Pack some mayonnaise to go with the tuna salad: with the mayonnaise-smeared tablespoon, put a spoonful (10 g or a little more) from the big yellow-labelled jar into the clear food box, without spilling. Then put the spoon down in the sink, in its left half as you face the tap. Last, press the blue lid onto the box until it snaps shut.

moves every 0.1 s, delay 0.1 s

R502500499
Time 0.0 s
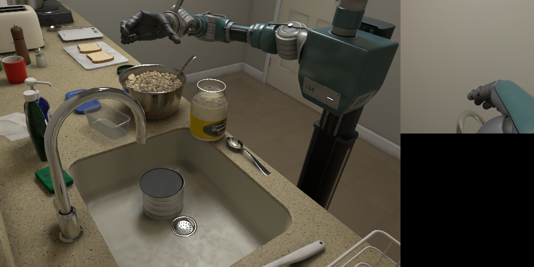C534 R475561445520508402406473478096t515488623i521606624m504606625r487607622l472604602e516592570

hold
R504499499
R505499498499499499500
R507500497499497498500
R508501495499496496500
R509500495498496495500
R511501494497495494500
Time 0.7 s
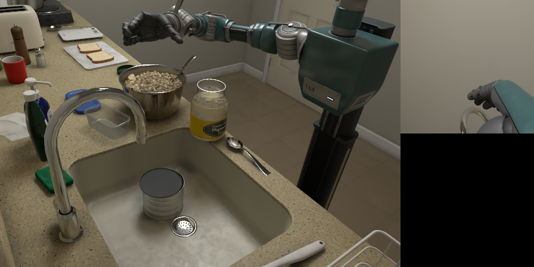C534 R477560445524506403406476475096t515488623i521606624m504606625r487607622l472604602e516591570

R513500493497494494500
R514499492497494493500
R514499492496494492500
R515499492495493491500
R515498492495492490500
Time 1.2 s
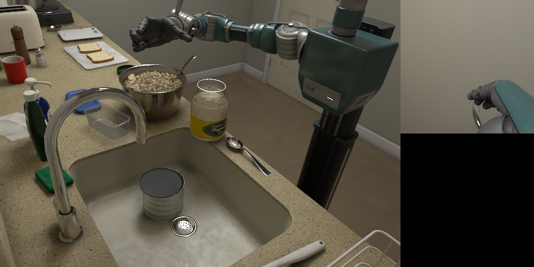C534 R483560441535496406407488466096t515488623i521606624m504606625r487607622l472604602e515591568

R515497492495492488500
R515496492494493487500e498500498
R515496492494493487500e498498498
R513495492494493486500e497498496
R511495492494494485500
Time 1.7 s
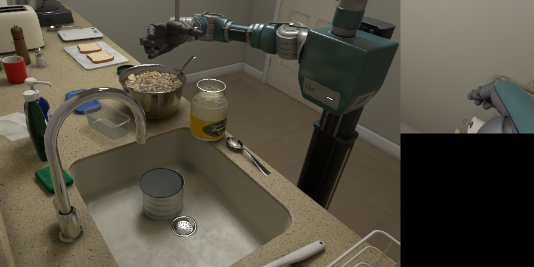C534 R490558438545477413412505453096t515488623i521606624m504606625r487607622l472604602e513590567

R509496492493495483500
R507497492494496482500
R504499492495496482500
R502500492495497482500e496501494
R500504492496498480500e497503496
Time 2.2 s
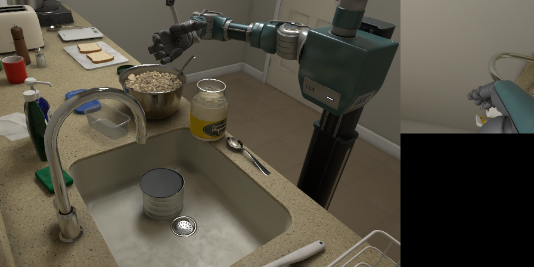C534 R492556435541455421421526445096t515488623i521606624m504606625r487607622l472604602e511589564

R498505492498500480500e497499495
R497508491499500479500e497499496
R496512491500500479500e497498496
R495516491502501479500e497497495
R496519491503501479500e497496495
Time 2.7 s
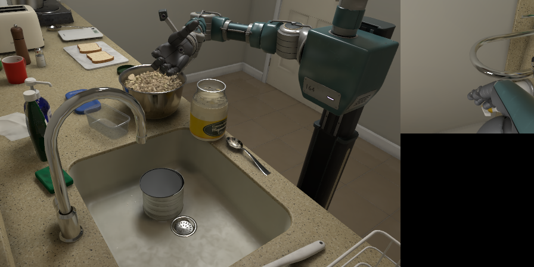C534 R489561431521441422436552443096t515488623i521606624m504606625r487607622l472604602e510587561

R498523491504501478500e497496495
R499525491506501479500e498498497
R501528492507501479500e498497497
R503530492508501480500e498496498
R505533493509500480500
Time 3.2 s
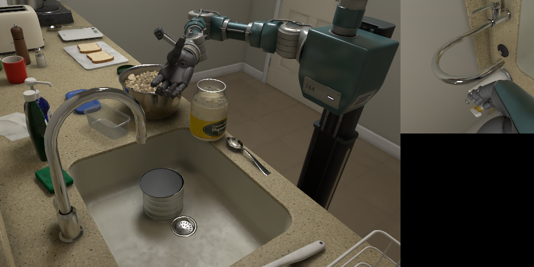C534 R487574426497446416460578451096t515488623i521606624m504606625r487607622l472604602e508586558

R508531494510499481500e498494497
R512532495511499482500e498497497
R514531496511498482500e497496496
R516530497510498483500
R517529498510497484500
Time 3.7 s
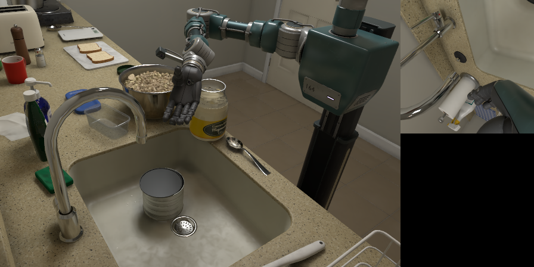C534 R491592423484466407490594468096t515488623i521606624m504606625r487607622l472604602e507584556

R519526499510497485500
R520524500509497486500
R520522501509496487500
R519519501508496488500
R519516501507497489500
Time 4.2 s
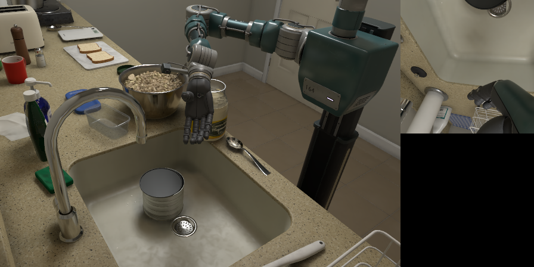C534 R500606424484487402516597485096t515488623i521606624m504606625r487607622l472604602e506581555

R519514502506497490500
R517512502506497491500
R515510502505497492500
R513508502504497494500e500496499
R511506501503498495500e500494501
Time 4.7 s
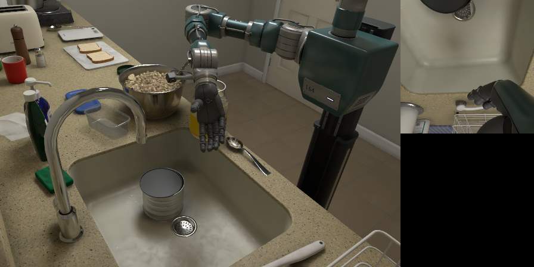C534 R508613425488500401533594496096t515488623i521606624m504606625r487607622l472604602e506580554

R509504501502499496500
R506503500502499498500
R503500500501499499500
hold
hold
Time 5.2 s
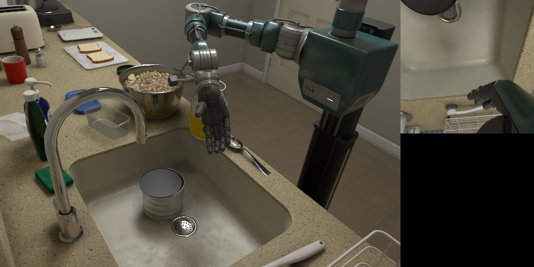C534 R510615426490504401538592500096t515488623i521606624m504606625r487607622l472604602e506580553

hold
hold
R503500499
hold
R503499499
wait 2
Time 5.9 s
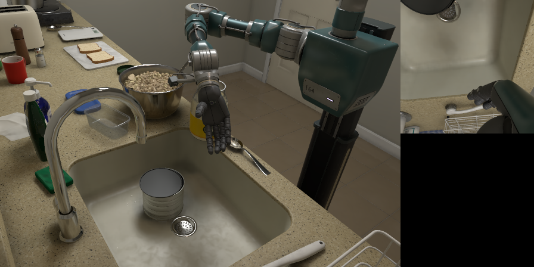C534 R511615426490504401538592500096t515488623i521606624m504606625r487607622l472604602e506580553

hold
R505501501502501499500t500505501i500495501m500495500r500495500l500497502
R508502503505501498500t500510501i500490501m500489500r500489500l500492504
R512504505510502496500t500511501i500488501m500488500r500488500l500491505
R515506507514503494500t500513500i500488500m500488500r500488500l501492504
R518507508516504493500t500512500i500489500m500488500r500488500l501493503
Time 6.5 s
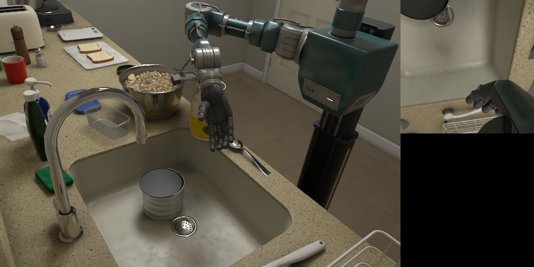C534 R514617427488515402542590509081t515498624i521594626m504595625r488595622l472596606e505577551

R519507509517504493500t500512500i500489500m500488500r500488500l501491502
R519507509517504493500t500514500i500488500m500488500r500488500l500488502
R519508509517504493500t500512500i500488500m500488500r500488500l500489500
R519508509517504492500t500510500i500489500m500488500r500489500l499489500e496486483
R519507508517504492500t500503500i500495500m500495500r500495500l500496500e496486480
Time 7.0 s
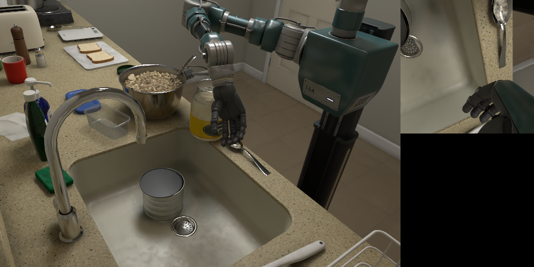C534 R523622433485546412554578531044t515517624i521576626m504577625r488577622l473581609e503571543

R518507508517504493500t500502500i500496500m500496500r500496500l500495500
R518508508517503493500t500503500
R518508508517503492500t500504499i500496499
R518508508517504492500t500501500i500499500
R518508508517504492500t500501500i500501500l500499500
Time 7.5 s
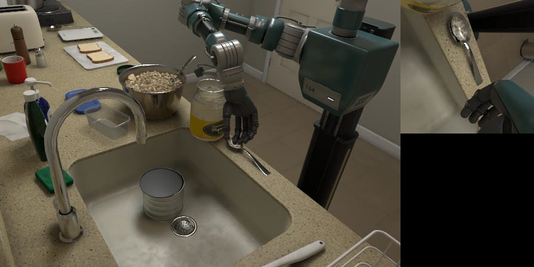C534 R532627438488572432567557548033t515523624i521570625m504571625r488571622l473574609e501566532

R518508507517504493500
R518509507518504493500i500501500e498495475
R518509507518504492500
R518508507517504492500
R518509508516504492500
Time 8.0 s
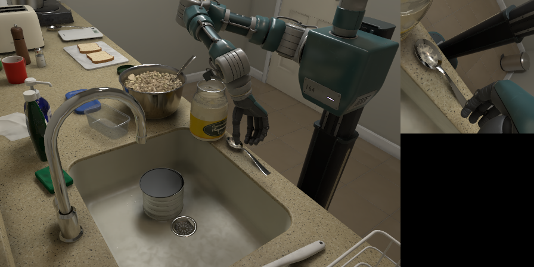C534 R541633444495591459577530557033t515523624i521571625m504571625r488571622l473574609e500565519

R518509508517503493500
R517510507517503493500
R517509506516504493500e500508479
R515508506515504493500e500505484
R512506505511503495500e500507488
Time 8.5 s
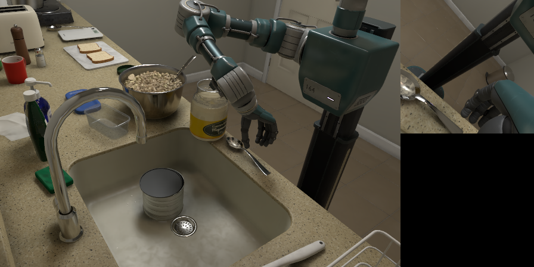C534 R550638449506599489583502556033t515523624i521571625m504571625r488571622l473574609e500569508

R508505503507501497500e500506492
R505502501503500498500
hold
hold
hold
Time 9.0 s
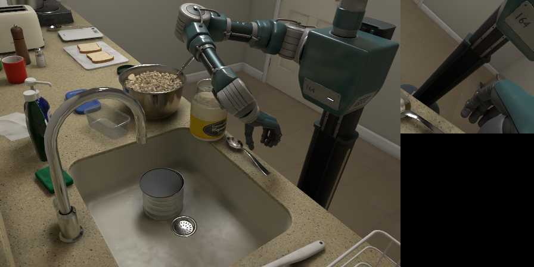C534 R553640451510599498583493555033t515523624i521571625m504571625r488571622l473574609e500570506

R503510500
R504520500
R505528500
R505530501e500514492
R505525501
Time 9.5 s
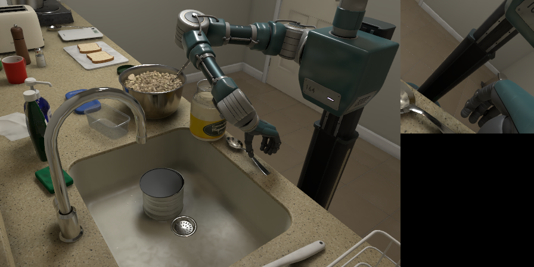C534 R554650451510599498583493555033t515523624i521571625m504571625r488571622l473574609e500576504

R503518500
R502512500
R501508500
hold
hold
